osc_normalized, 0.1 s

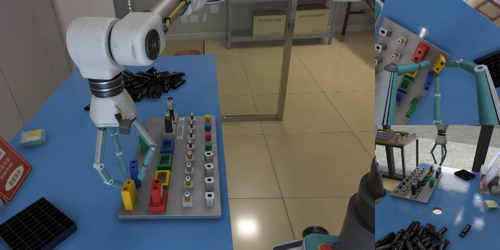R 588 128 102, 0 -1 -100, 99 15 0, 39, tips 0 -26 200, 23 13 200, -23 13 199. Base. Camera 338 584 538, 20 -82 -54, -98 -20 -6

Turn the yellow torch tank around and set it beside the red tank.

[0.001, 0.004, -0.007, 0.000, 0.000, 0.000, 0.55, 0.000, 0.000, 0.000, 0.000, 0.000, 0.000, 0.000, 0.000, 0.000, 0.000, 0.000, 0.000]
